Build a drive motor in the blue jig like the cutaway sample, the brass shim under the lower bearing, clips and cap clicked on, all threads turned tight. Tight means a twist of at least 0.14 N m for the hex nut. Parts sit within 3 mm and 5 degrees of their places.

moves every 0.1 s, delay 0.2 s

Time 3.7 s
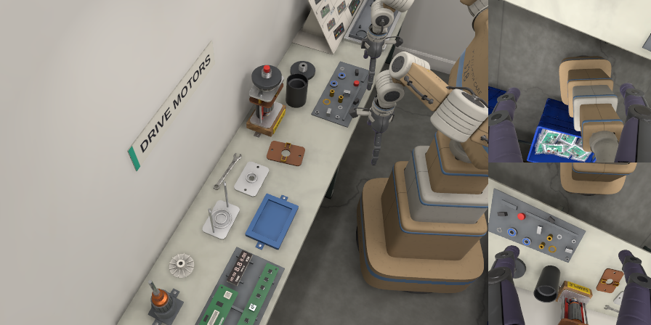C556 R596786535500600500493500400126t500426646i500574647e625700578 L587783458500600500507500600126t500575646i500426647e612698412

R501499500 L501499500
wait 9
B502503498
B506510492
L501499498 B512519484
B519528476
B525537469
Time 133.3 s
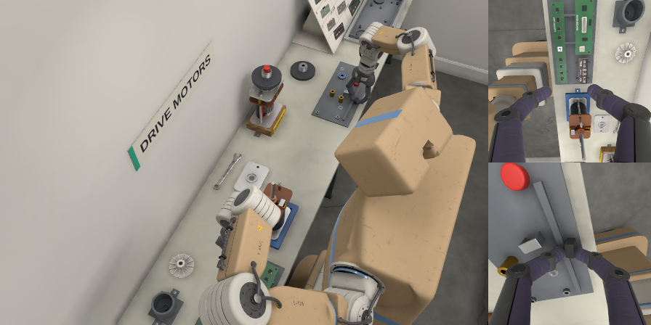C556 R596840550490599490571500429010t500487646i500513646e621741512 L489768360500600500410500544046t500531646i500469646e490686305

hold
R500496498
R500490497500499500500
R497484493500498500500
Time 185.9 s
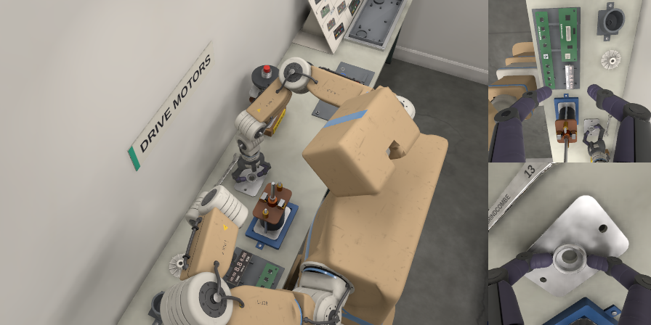C556 R494845466500600500596500529037t500474630i500527631e531740485 L473768361500600500410500544046t500531646i500469646e475686306

Rt500510495i500481491
Rt500515492i500474486
hold
Rt500516492i500475487
hold
R501498499
R501491500
R501482500
R501471499
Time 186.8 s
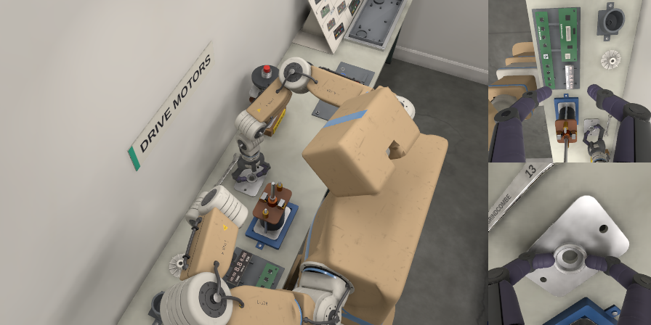C556 R494844466500600500596500529034t500474630i500525630e531739486 L473768361500600500410500544046t500531646i500469646e475686306

R502463498
R501453497
R502447496
R503444493
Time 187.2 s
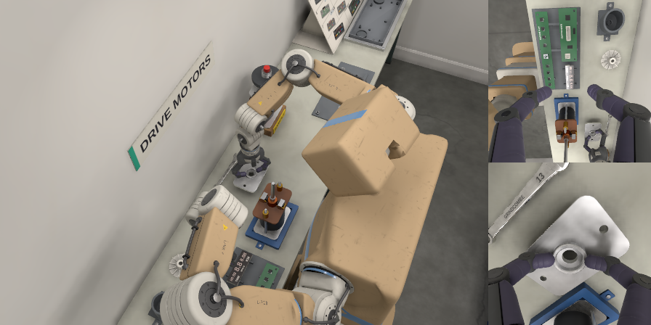C556 R494830465500600500596500529034t500474630i500525630e533729488 L473768361500600500410500544046t500531646i500469646e475686306

R504443489
R504442486e507464493
R506443483e507464490
R508445478e507465487
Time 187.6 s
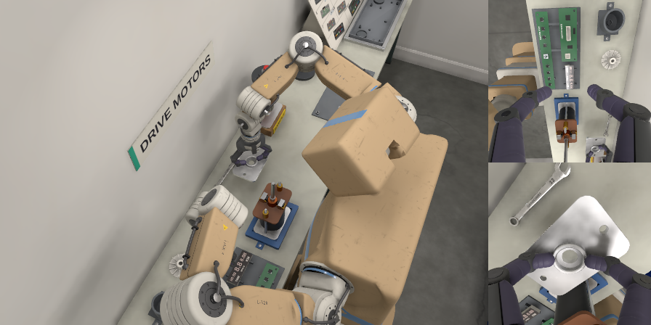C556 R495810462499600500596501529034t500474630i500525630e537714488 L473768361500600500410500544046t500531646i500469646e475686306

R510448473e508462482
R512453468e507465479
R515458463e506471479
R519466457
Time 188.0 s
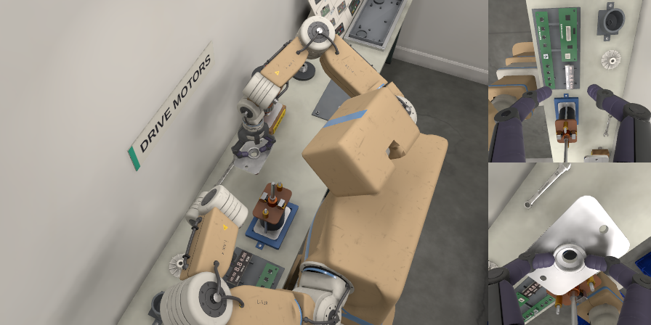C556 R498788453499600501596501529034t500474630i500525630e541699481 L473768361500600500410500544046t500531646i500469646e475686306

R522476454
R521487457
R520495461
R515501471
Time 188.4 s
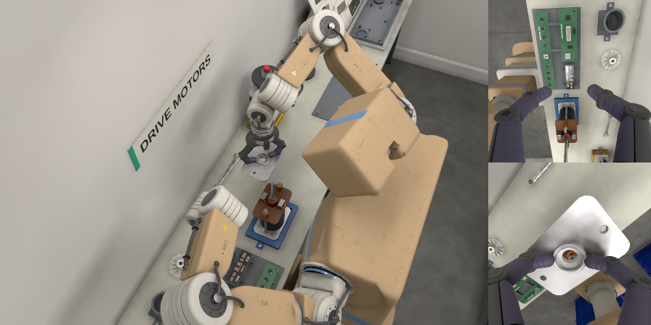C556 R506776435499600501596500529034t500474630i500525630e541692473 L473768361500600500410500544046t500531646i500469646e475686306

R512503479
R507505488
R504507495
R502505499
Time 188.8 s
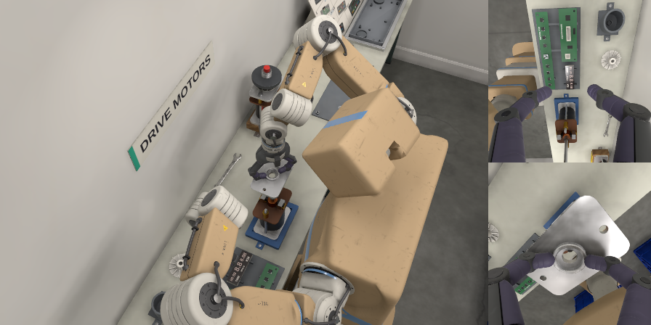C556 R511777424500600501596500529034t500474630i500525630e538692468 L473768361500600500410500544046t500531646i500469646e475686306

hold
Ri500476488
hold
hold
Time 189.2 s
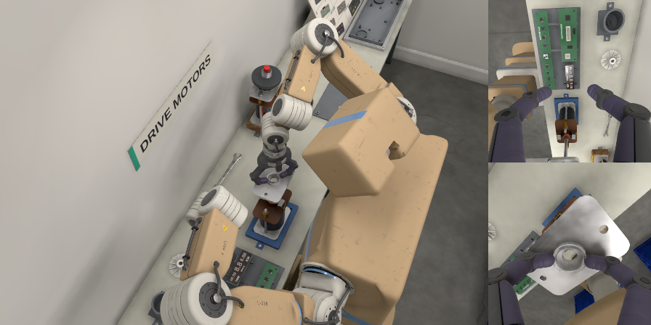C556 R511779423500600500596500529034t500474630i500525630e537693468 L473768361500600500410500544046t500531646i500469646e475686306

hold
hold
R502498501
hold
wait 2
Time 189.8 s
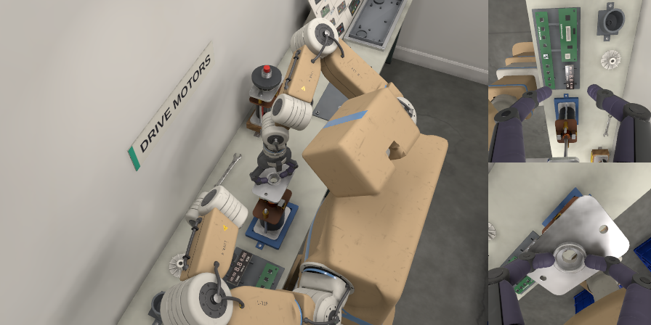C556 R511779423500600500596500529034t500474630i500525630e537693469 L473768361500600500410500544046t500531646i500469646e475686306

R501505501499499501500
R500512502498499502500
R501520502
R501526501499500501500
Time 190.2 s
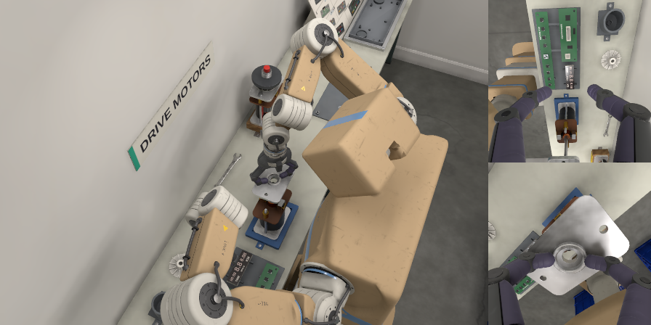C556 R511782424499600499595501530034t500474630i500525630e537695470 L473768360500600500410500544046t500531646i500469646e475686306

R501528500
R502528500e489517499
R502522500e492513499
R502514500e494510500
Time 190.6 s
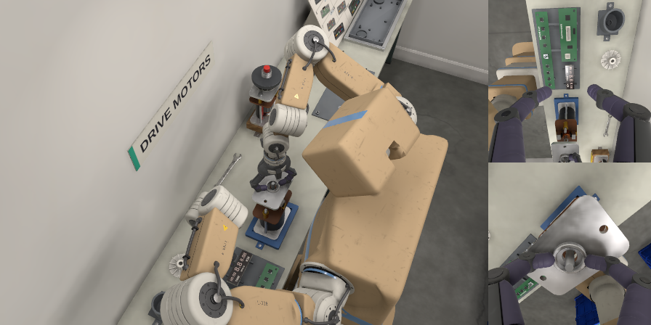C556 R511795424498600498595502530034t500474630i500525630e532702471 L473768361500600500410500544046t500531646i500469646e475686306

R502506500e497505500
R502501500
hold
hold
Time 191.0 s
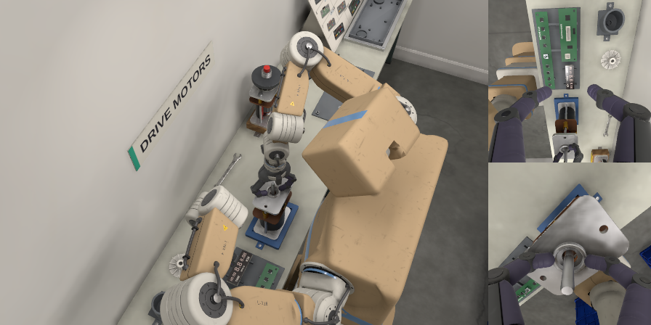C556 R511798424498600498595502530034t500474630i500525630e530705470 L473768361500600500410500544046t500531646i500469646e475686306

R501503500t500516490i500476488
R501507500499500500500
R501508501
R501506501
R501503500
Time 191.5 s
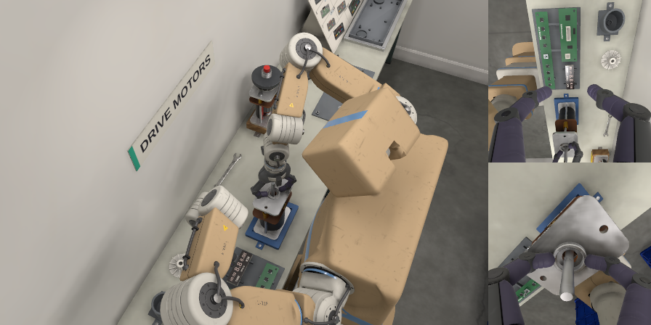C556 R511801424498600497595503530034t500475630i500525630e529707471 L473768361500600500410500544046t500531646i500469646e475686306

hold
hold
hold
R501502501
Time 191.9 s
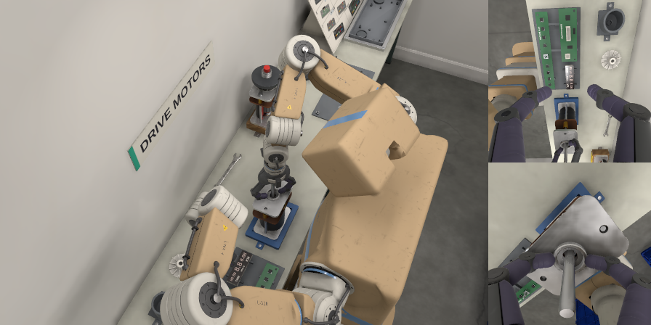C556 R511802424498600497595503530034t500475630i500525631e529708471 L473768361500600500410500544046t500531646i500469646e475686306

R501506501
R502507500
R502505500
hold
hold
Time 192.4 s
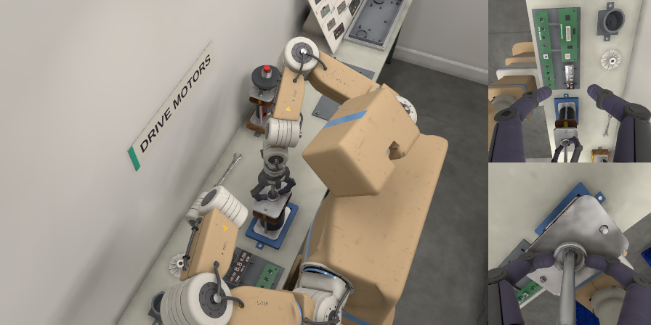C556 R511805424498600497595502530034t500475630i500525631e528710471 L473768361500600500410500544046t500531646i500469646e475686306

R501500500t500512494i500481492
Rt500504498i500493498
Rt500499500i500501500
Rt500497500i500503500
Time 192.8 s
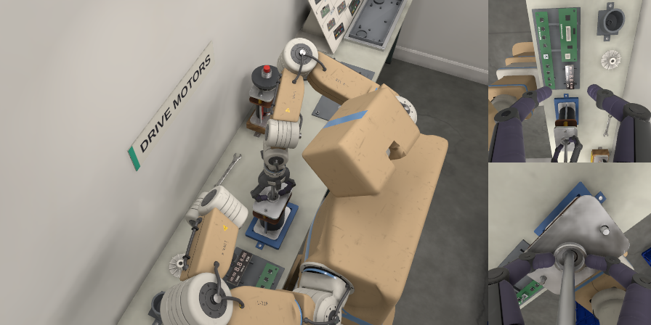C556 R511806424498600497595502530034t500475630i500525631e528710470 L473768361500600500410500544046t500531646i500469646e475686306

Rt500495500i500505500
R502499500t500494500i500506500
Ri500506500
Rt500498500i500505500
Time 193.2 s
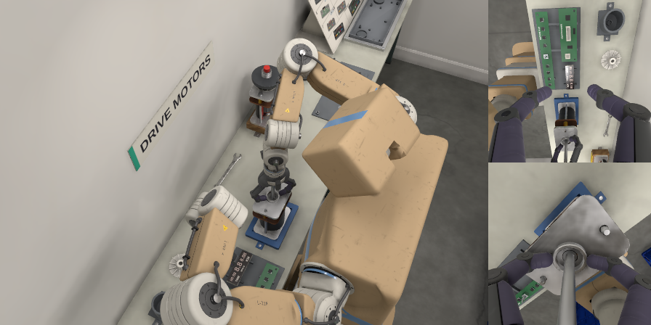C556 R511806424498600497595502530043t500470630i500529630e528710470 L473768361500600500410500544046t500531646i500469646e475686306

R501498501i500504501
R502494502
R503489506i500500501
R507489516i500498500
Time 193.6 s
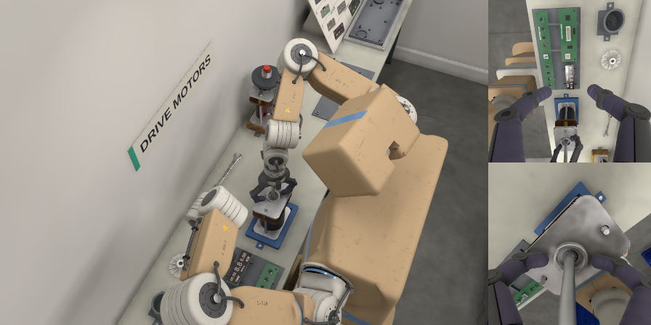C556 R511805424498600497595502530050t500468630i500534631e528710471 L473768361500600500410500544046t500531646i500469646e475686306

R512493528i500497500
R518497542
R523499553e534498543
R526502558
